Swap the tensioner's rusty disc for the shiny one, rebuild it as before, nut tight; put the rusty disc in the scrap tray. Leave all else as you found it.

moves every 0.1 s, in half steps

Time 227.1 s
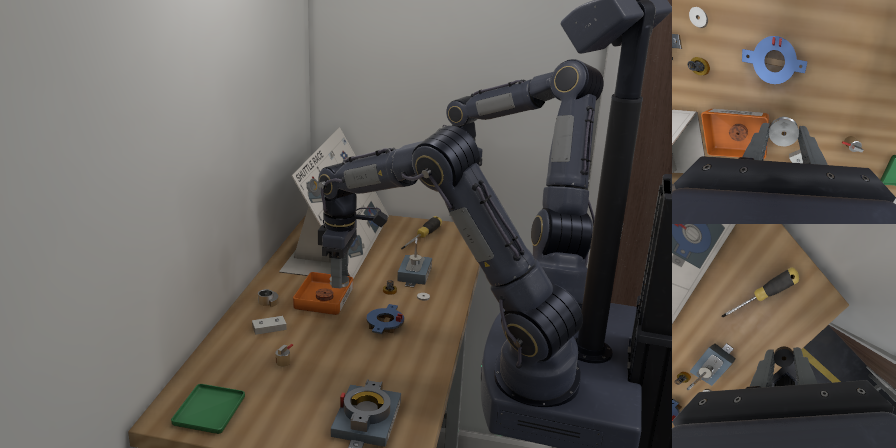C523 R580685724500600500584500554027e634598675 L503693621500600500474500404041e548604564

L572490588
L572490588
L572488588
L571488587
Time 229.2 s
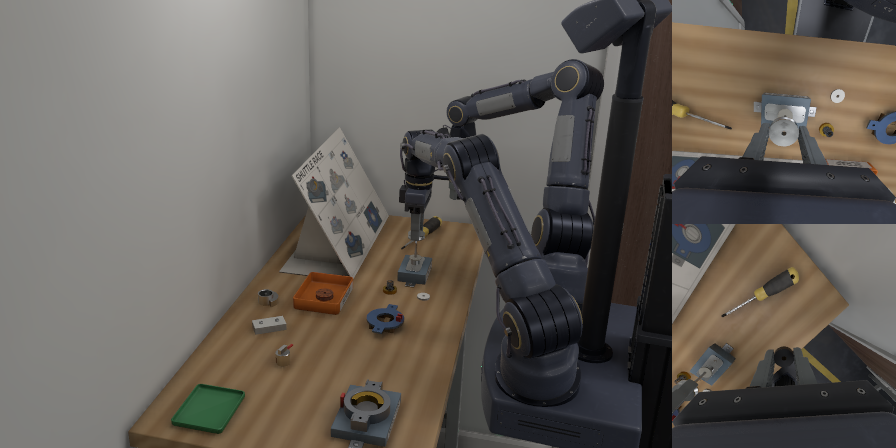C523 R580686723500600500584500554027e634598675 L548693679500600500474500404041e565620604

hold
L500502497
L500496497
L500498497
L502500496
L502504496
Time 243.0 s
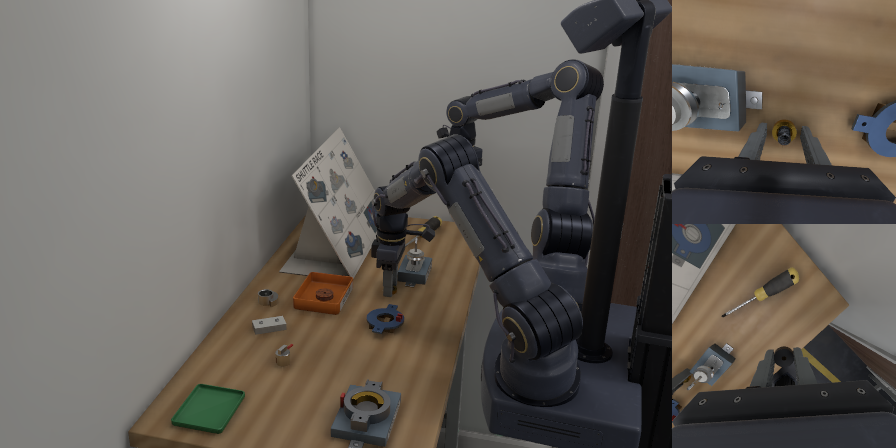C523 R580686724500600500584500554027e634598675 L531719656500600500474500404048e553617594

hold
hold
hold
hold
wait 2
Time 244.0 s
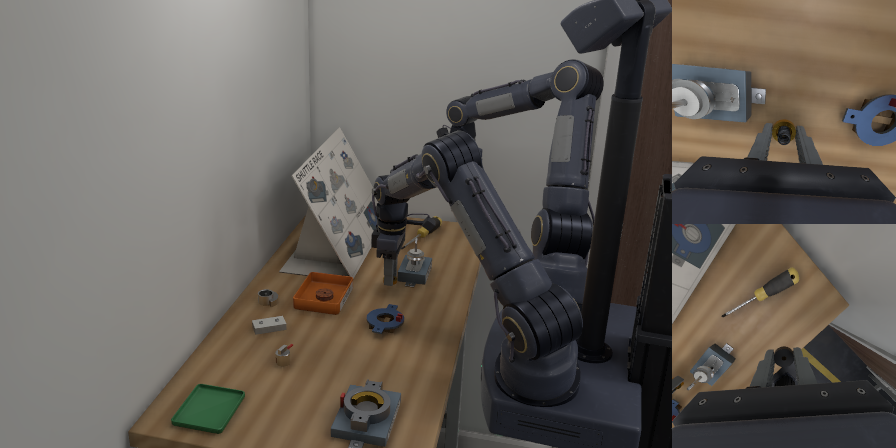C523 R580686724500600500584500554027e634598675 L531710657500600501474501404033e554615592

L516404515
L527408530
L541424552
L552440566
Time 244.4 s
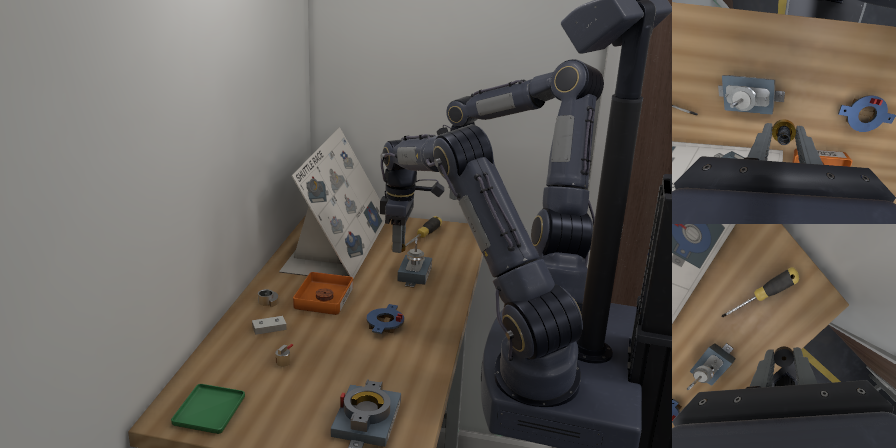C523 R580685723500600500584500554027e634598675 L538693665500600500474500404033e559611592

L556460571
L556472568
L544494552
L527514532
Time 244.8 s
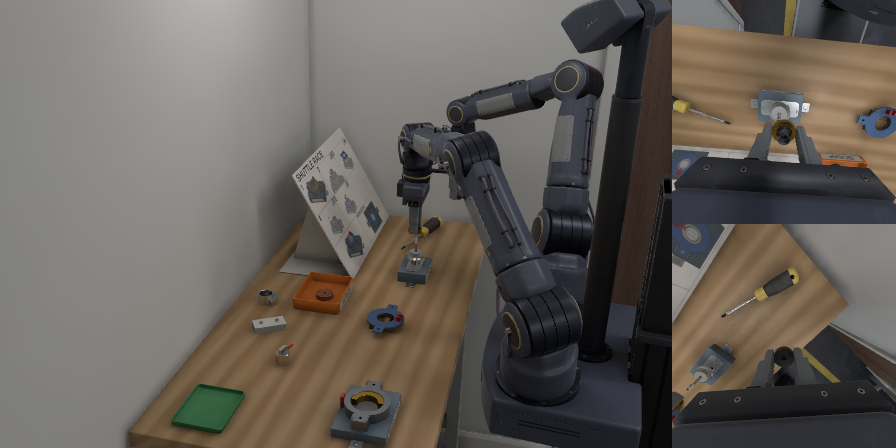C523 R580686724500600500584500554027e634598675 L547689678500600500474500404033e565617601

L512520513500500500500
L506516503
L501512499
L500510497
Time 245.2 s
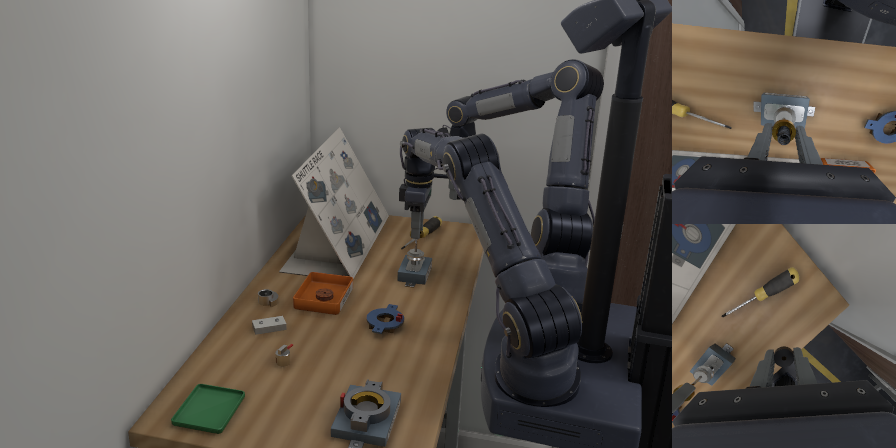C523 R580685723500600500584500554027e634598675 L548693679500600500474500404033e566619604

L500510497
L502510496
hold
hold
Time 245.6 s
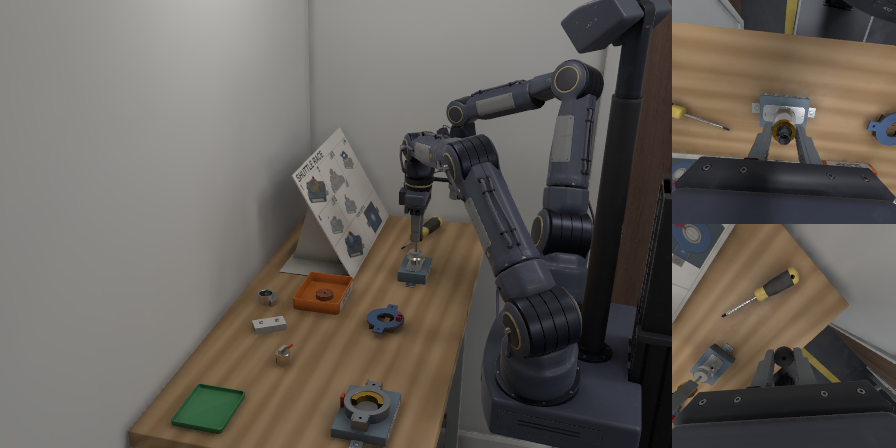C523 R580685724500600500584500554027e634598675 L548695679500600500474500404033e565619604

hold
L501510499
L501524499
L500534497
L500532497
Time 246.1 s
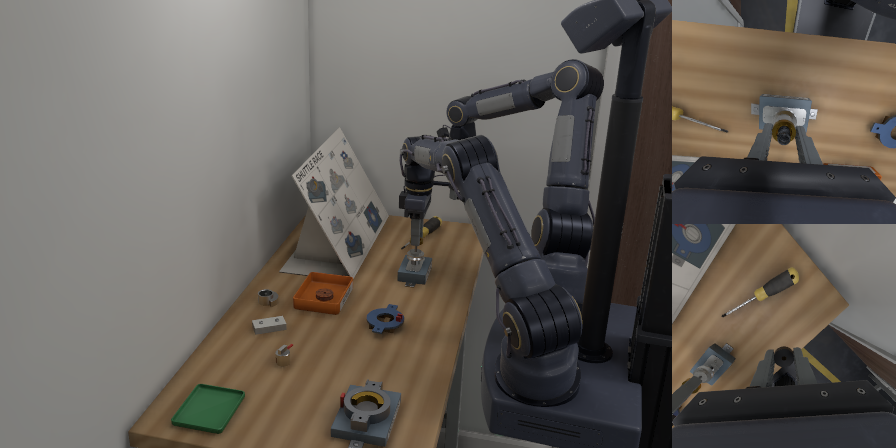C523 R580685723500600500584500554027e634598675 L548697679500600500474500404033e565620604

L500538497
L500542497499500499515
L500540497499500499500
hold
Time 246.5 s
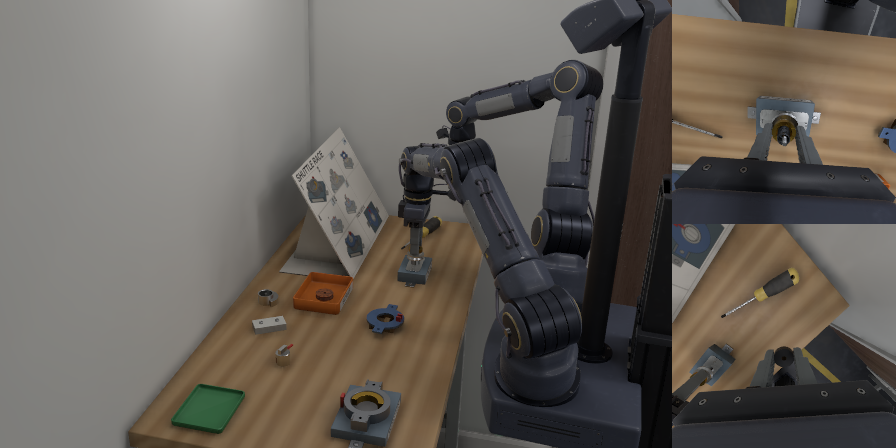C523 R579686724500600500584500554027e634598675 L548703679500600500474500404033e565622606

hold
hold
hold
hold
hold
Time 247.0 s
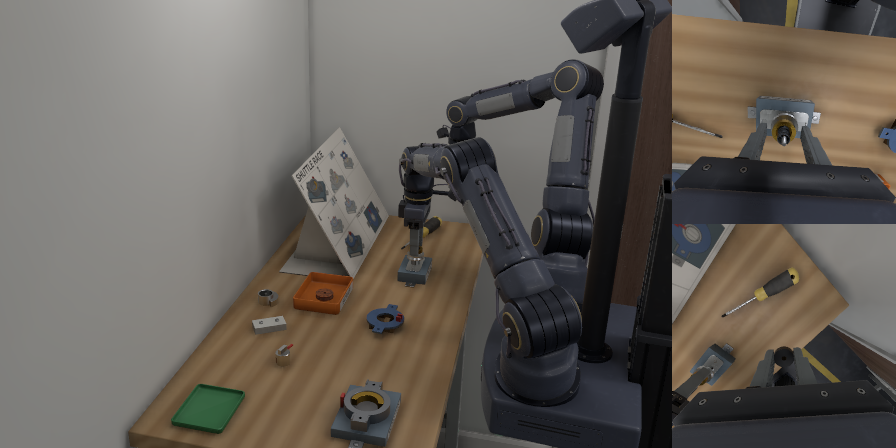C523 R580685724500600500584500554027e634598675 L548703679500600500474500404048e565622605

L501482499
L501462499
L502440496
R500498494 L500432492
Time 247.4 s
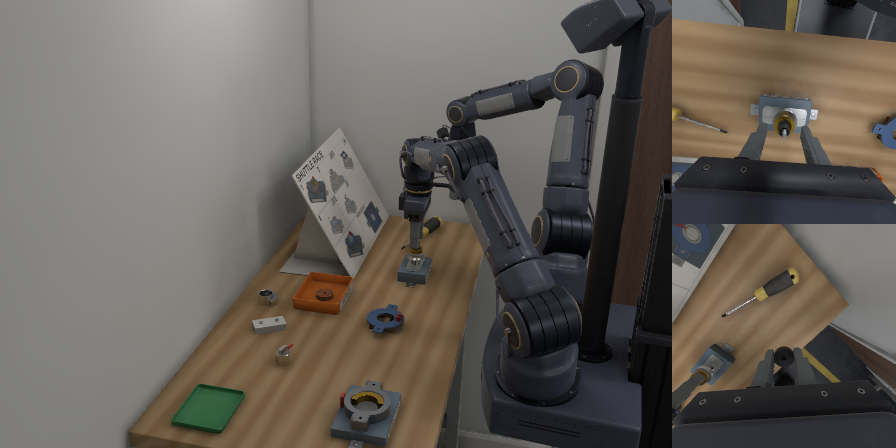C523 R580686724500600500584500554027e634598675 L548696679500600500474500404048e565620604

R491498484500494500500 L499440466e495466464
R480498469500486500500 L497454438
R467498449500476500500 L493474409
R455500433500470500500 L492488396
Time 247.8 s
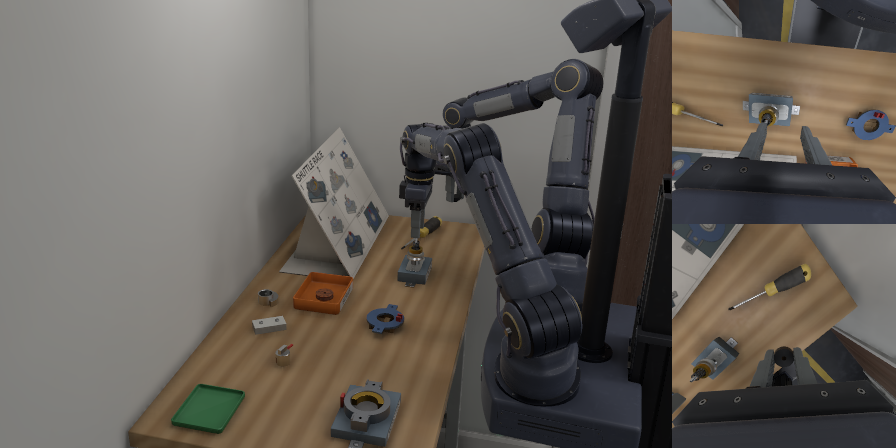C523 R576686718500600500579500562027e634597675 L547687668500600500474500404048e564610593

R447500424500464500500 L494496389
R443500419499462501500e494508517 L493496388
R445500418499462501500e492512524 L494494389
R445500418500462500500 L494494392
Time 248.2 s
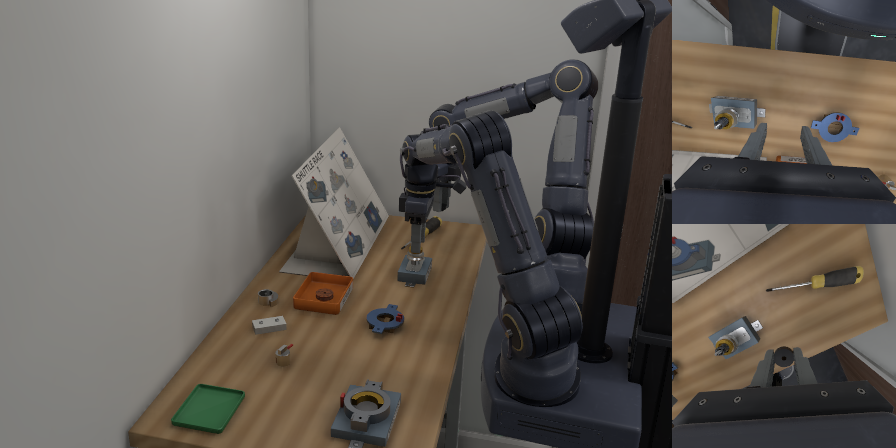C523 R564686702500600500560500580027e633599677 L546686646500600501474501404048e564600574

R443500417500462500500 L494494398
R442500418500462500500 L495496405
R446502422499464501500 L495496426
R452506433499468501500 L498498453
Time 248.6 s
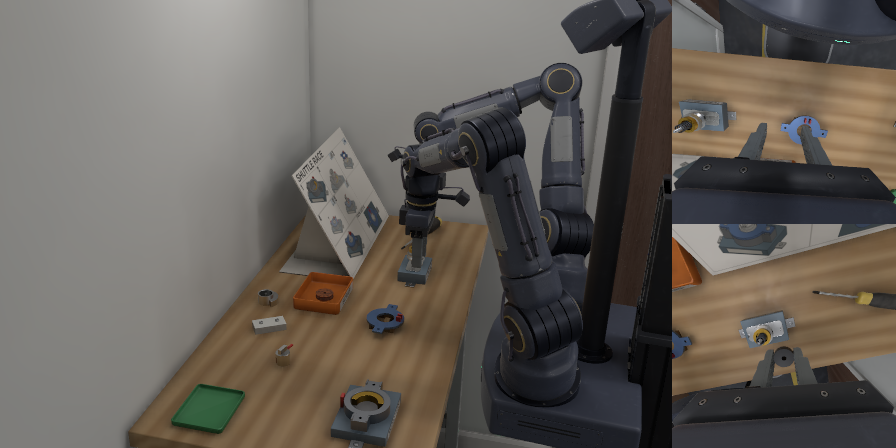C523 R553686686501600500537500593027e626603685 L545686627500600501474501404048e566595559

R466518450500476503500 L500498476
R482528471501486501500
R494526487
R500518494
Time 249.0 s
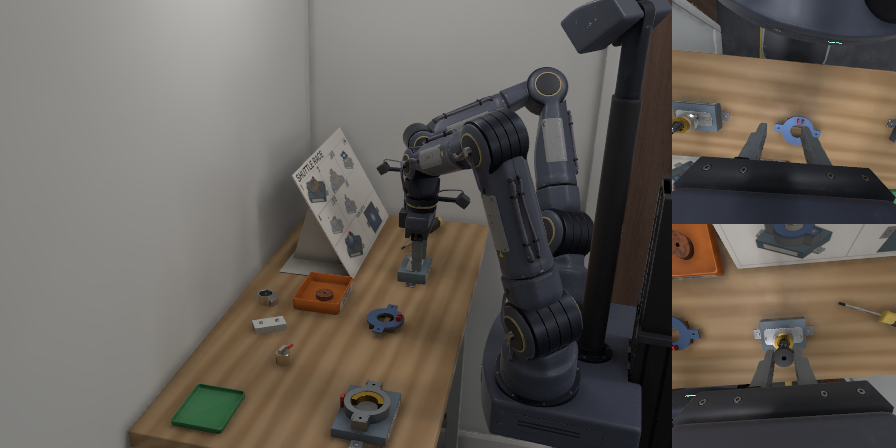C523 R548691679500600500525500597027e620606689 L544685624500600500474500404048e566594556

hold
R501502499
hold
hold
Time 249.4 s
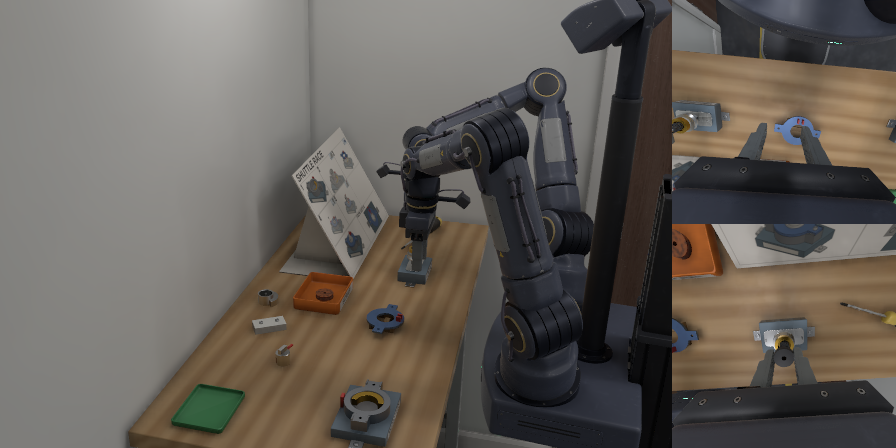C523 R547693679500600500525500597027e620606690 L544685625500600500474500404048e566594557

R503500497
R503504497
R501506499
R501508499
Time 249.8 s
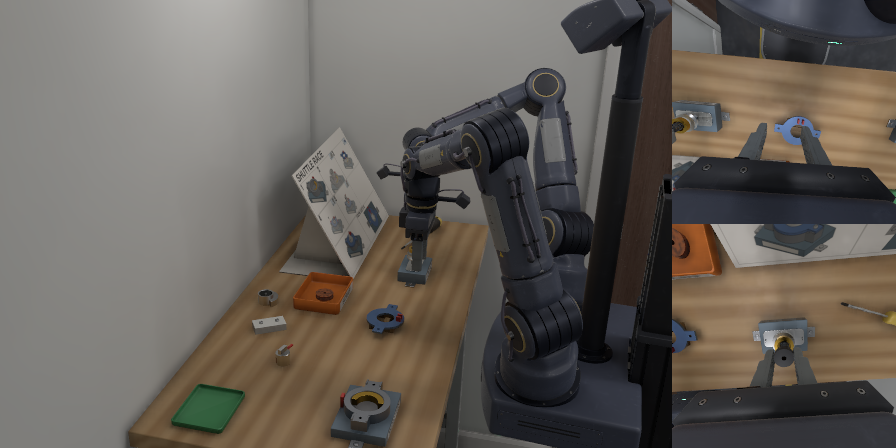C523 R548694679500600500525500597027e620607690 L544685625500600500474500404048e566594557

R501508499
R503510497
hold
hold
R503500497
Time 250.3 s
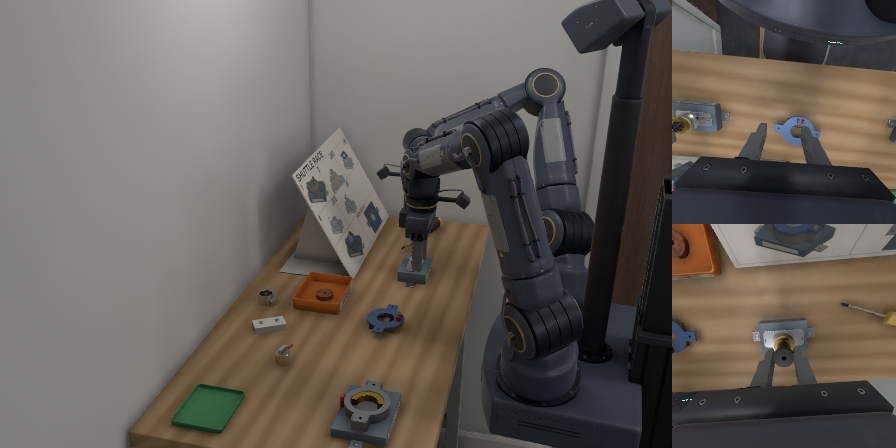C523 R548694679500600500525500597027e620607690 L544686624500600500474500404048e566594557

R503494497
hold
R503498497
R503504497
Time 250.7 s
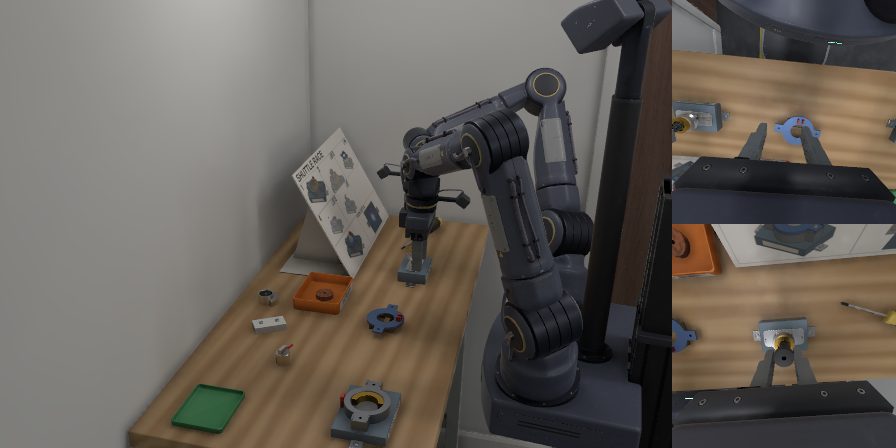C523 R548693679500600500525500597027e620606690 L544685625500600500474500404048e566594557

R503506497
R500506497
R500506497
hold
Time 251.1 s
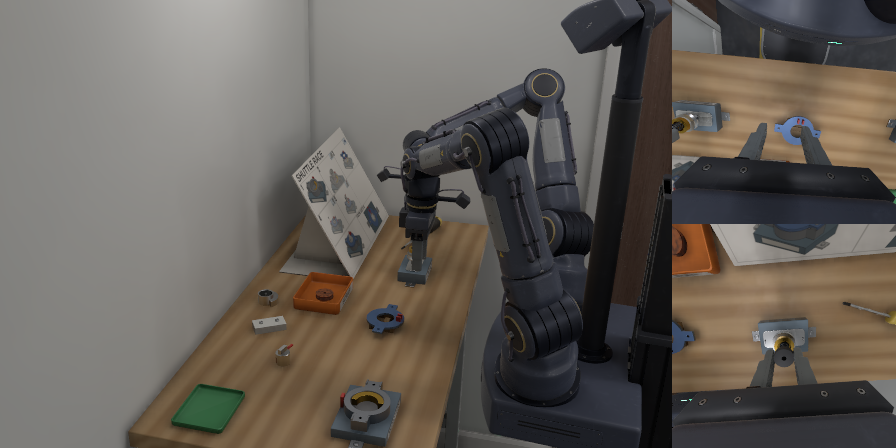C523 R548695679500600500525500597027e619607691 L544685625500600500474500404048e566594557

hold
hold
R500498497500546500500
R500498497500592500500
R500498497500616500500
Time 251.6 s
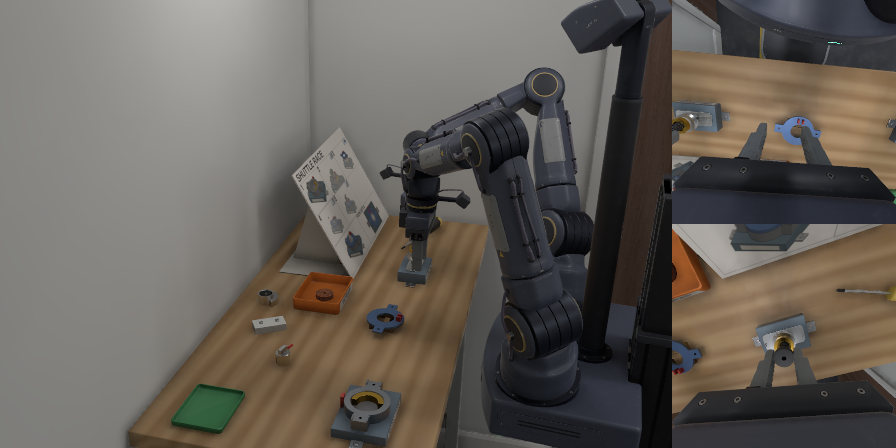C523 R548695679500600500554500584026e619606689 L544685625500600500474500404048e566594557

R500498497500616500500
R500498497500616500500e498492489
R500498497500618500500
R500498497500616500500
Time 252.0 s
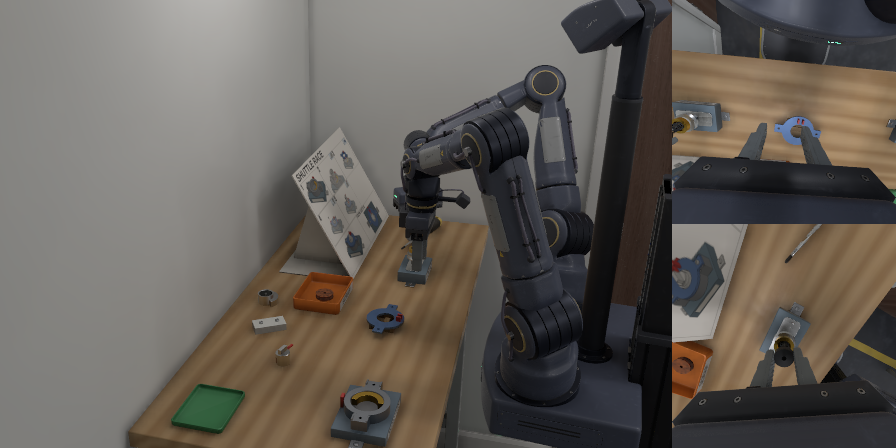C523 R548695679500600499598500518026e619604686 L544685625500600500474500404048e566594557

R500498497500616500500
R500498497501616499500
R500498497501618499500
R500498497500616500500
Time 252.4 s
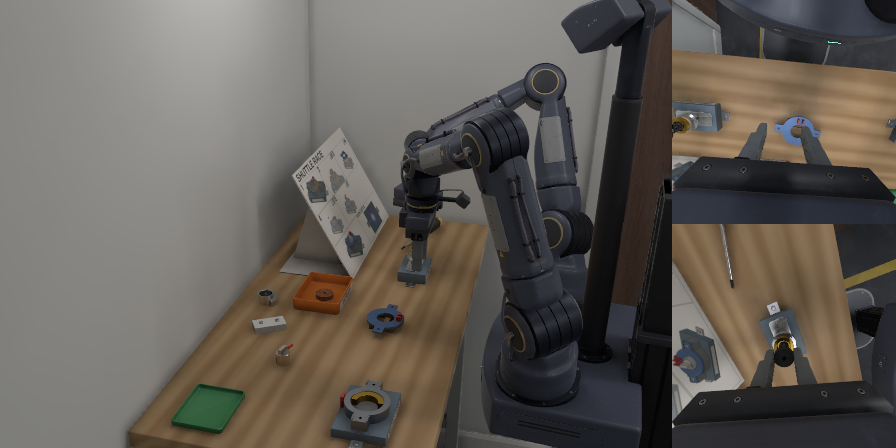C523 R548695679500600500580500440026e618602682 L544685625500600500474500404048e566594557

R499498499500618500500
R499498499500616500500
R499498499500616500500
R499498499500618500500
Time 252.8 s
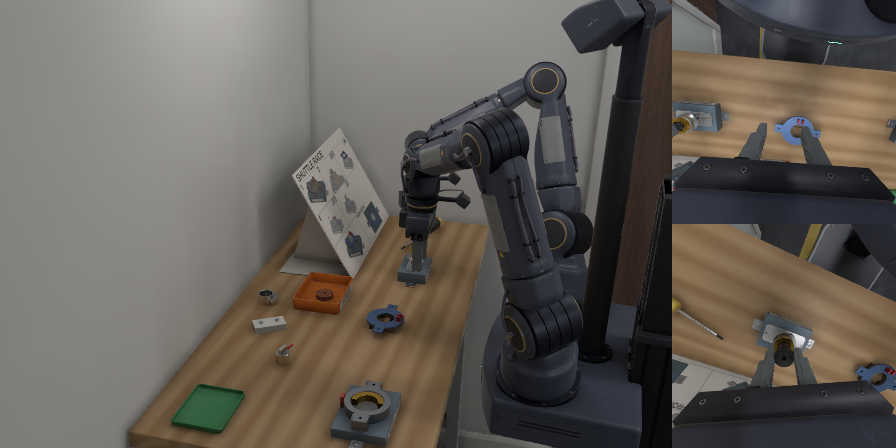C523 R548695679500600500508500400026e617600680 L544685625500600500474500404048e566594557

R499498499501616501500e499498496
R499498499501618501500
R499498499501618501500
R499498499501616501500
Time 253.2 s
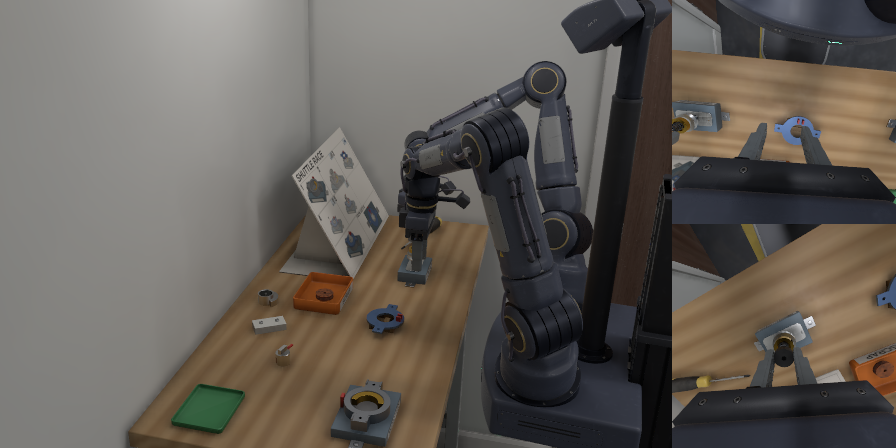C523 R548695679500600500433500426026e617599678 L544686625500600500474500404048e566594557

R499498499501618501500
R499498499501616501500
R499498499500616500500
R499498499500614500500
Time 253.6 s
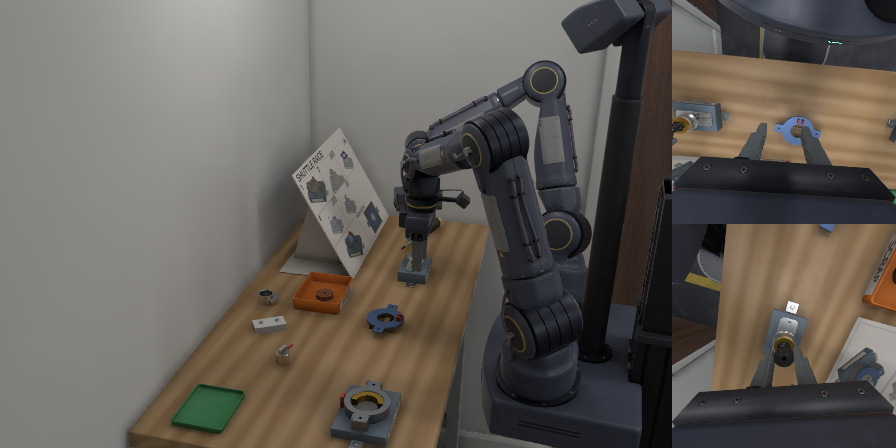C523 R548695679500600500400500501026e616598676 L544685625500600500474500404048e566594557

R499498499501616501500
R500498500503618500500
R500498500500616500500
R499498499500616500500
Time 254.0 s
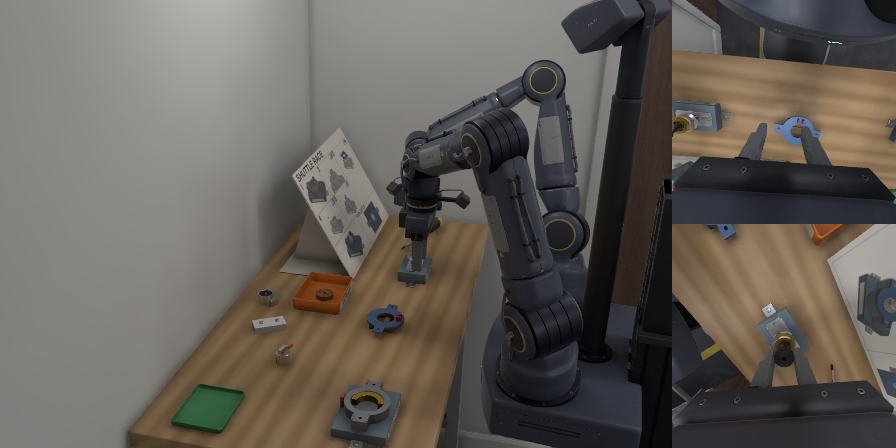C523 R548695679500600500433500574026e616598674 L544686625500600500474500404048e566594557

R500498497500610500500
R500498497500570500500
hold
hold
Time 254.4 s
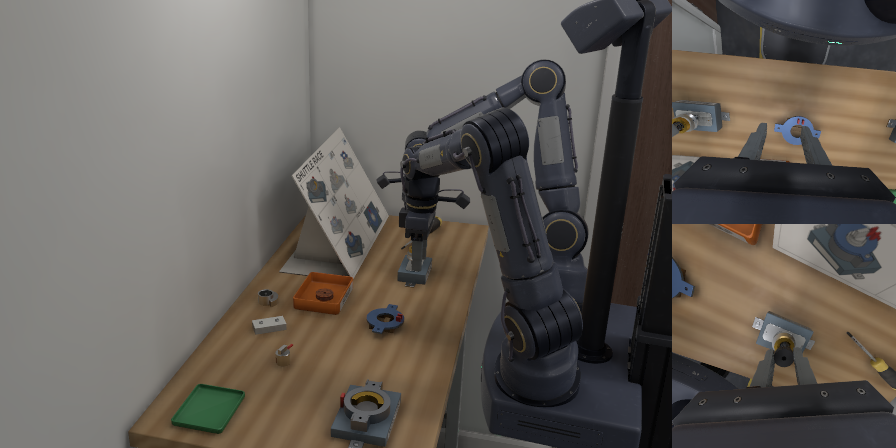C523 R548695679500600500479501598026e615597673 L544686625500600500474500404048e566594557

hold
R500498497500500500510
hold
hold
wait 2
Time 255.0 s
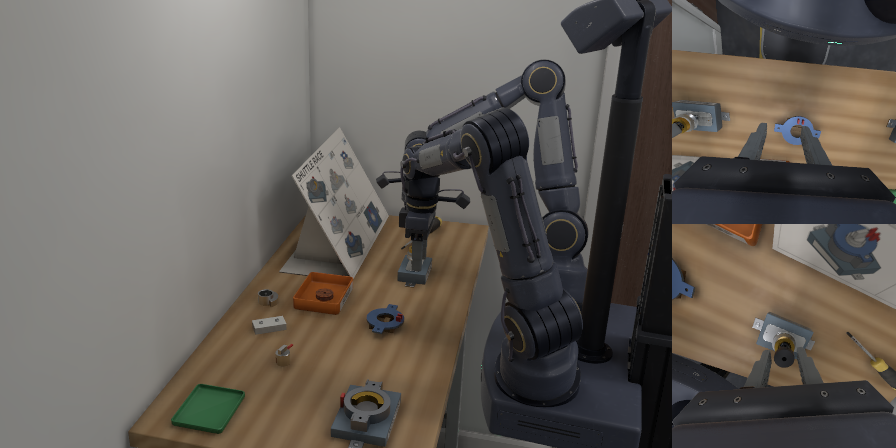C523 R548695679500600500479501598036e615597673 L544685625500600500474500404048e566594557

hold
R503500500500476500500
R501498499501434501500e502504511
R501498499501402501500
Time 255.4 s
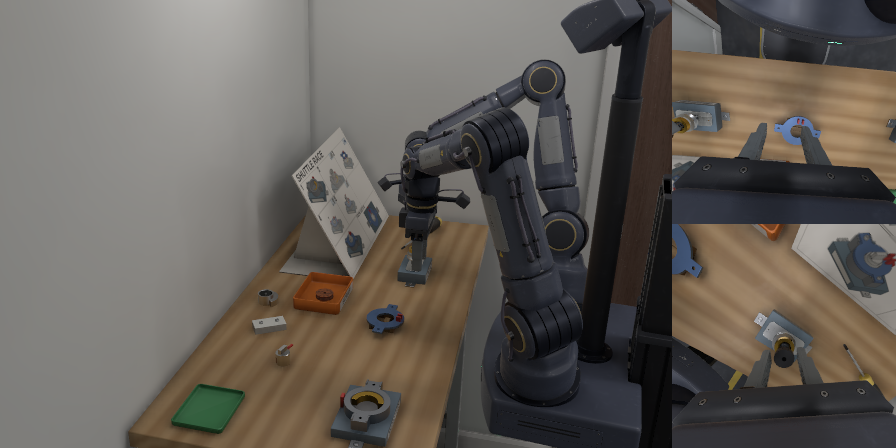C523 R548695679500600500451500587036e615597674 L544685625500600500474500404048e566594557

R500498500500392500500
R500498500500390500500
R500498500500390500500
R501498499500390500500
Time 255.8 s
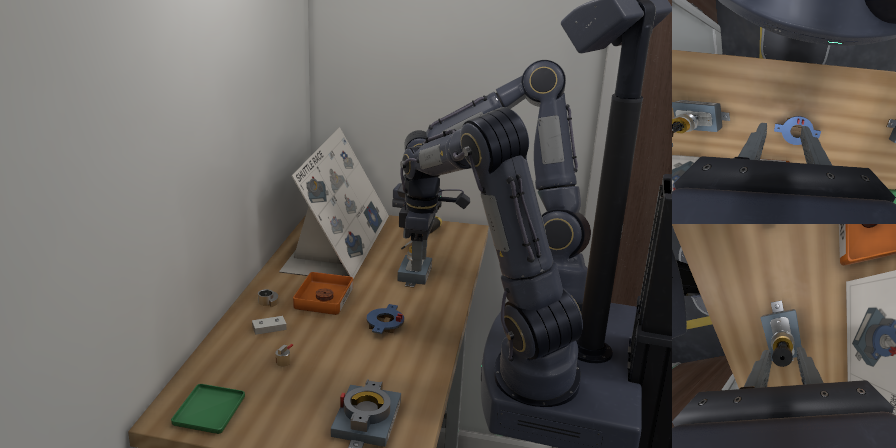C523 R548695679500600500404500527036e616598676 L544686625500600500474500404048e566594557

R500498497500390500500
R503498497500390500500
R503498497500390500500
R501498499500388500500
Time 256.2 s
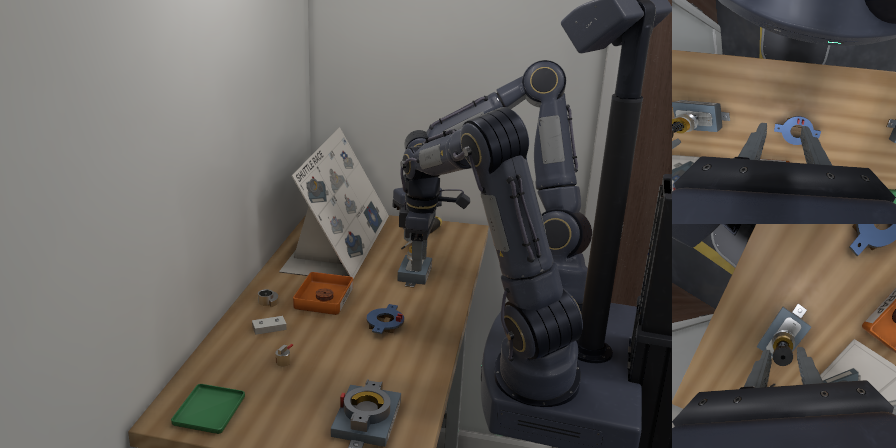C523 R548695679500600500413500452036e616599677 L544685625500600500474500404048e566594557

R501500499500392500500
R501500499500390500500e502508514
R501498499500388500500
R501498499500390500500
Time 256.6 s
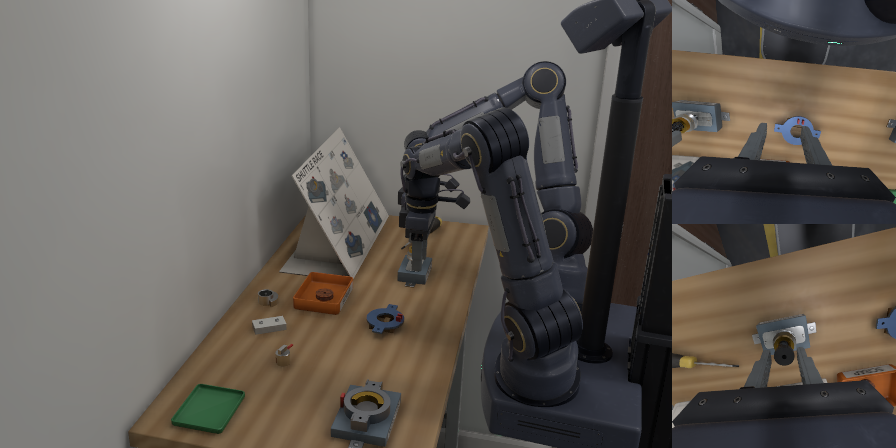C523 R548695679500600500473500404036e617600679 L544686625500600500474500404048e566594557

R500498497500388500500
R500500497500392500500
R500498497500388500500
R503498497500392500500
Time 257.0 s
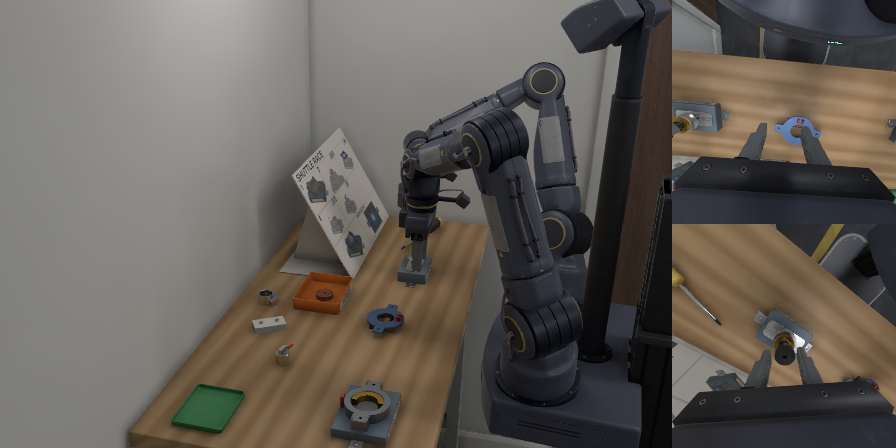C523 R547695679500600500548500412036e617601681 L544685625500600500474500404048e566594557

R501498499501388501500
R501498499501388501500e505510517
R501498499500388500500
R501500499500390500500
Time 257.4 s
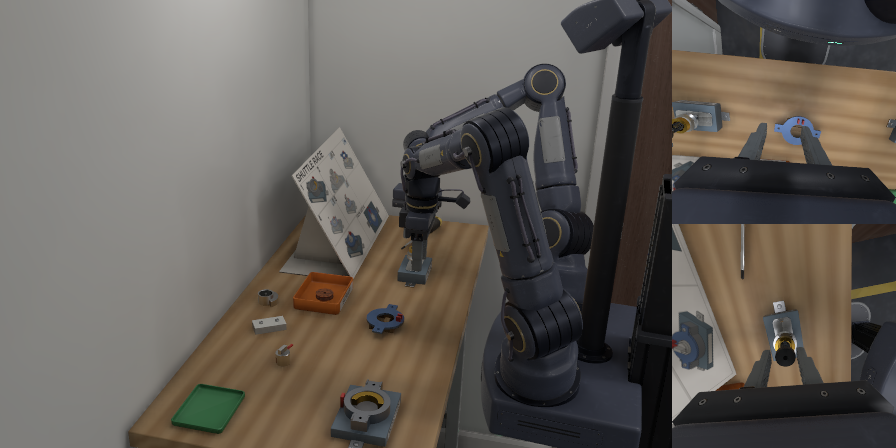C523 R548695679500600500596500473036e618603684 L544685625500600500474500404048e566594557

R500500497500392500500
R503498497500392500500
R501498499500392500500
R501498499500414500500
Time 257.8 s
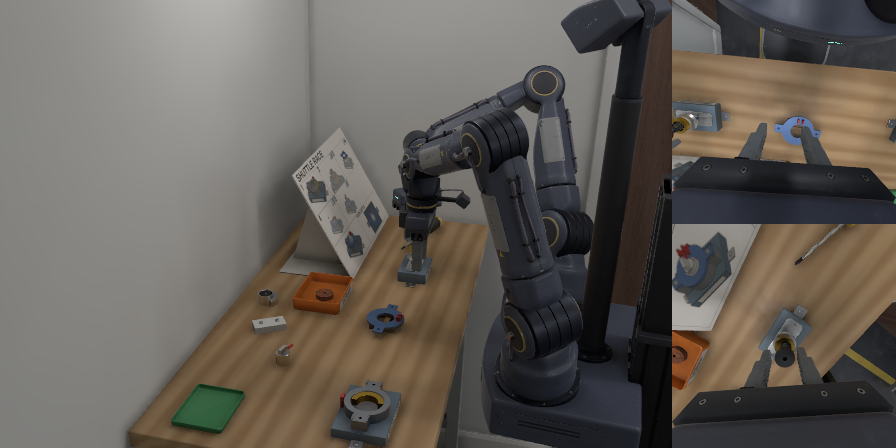C523 R548695679500600500588500547036e619604687 L544685625500600500474500404048e566594557

R500498497500454500500
hold
hold
R501498499500500500481
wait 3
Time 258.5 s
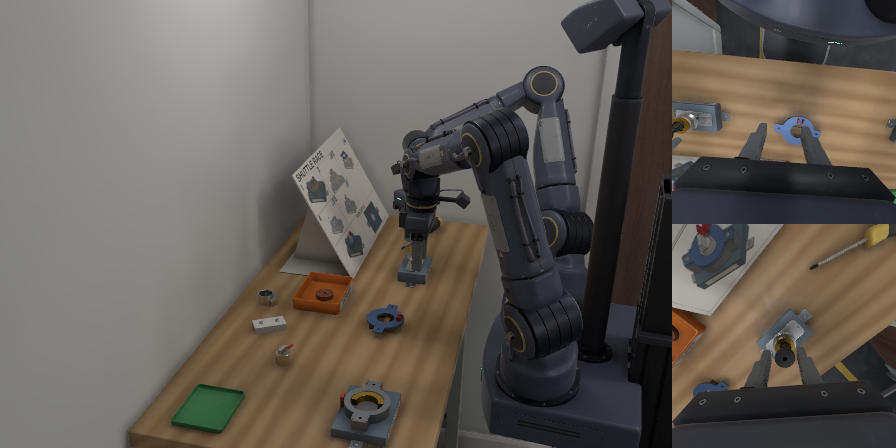C523 R548695679500600500582500557036e619605688 L544685625500600500474500404048e566594557

hold
hold
hold
hold
R500498497501524501500
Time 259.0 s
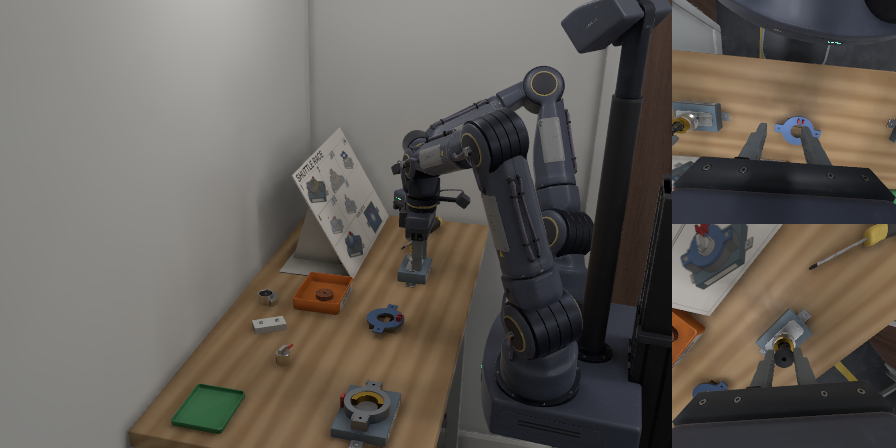C523 R548695679501600500582500557026e619605688 L544685625500600500474500404048e566594557

R500498497501566501500
R499498496501598501500
R499500496499610501500
R499500496499610501500
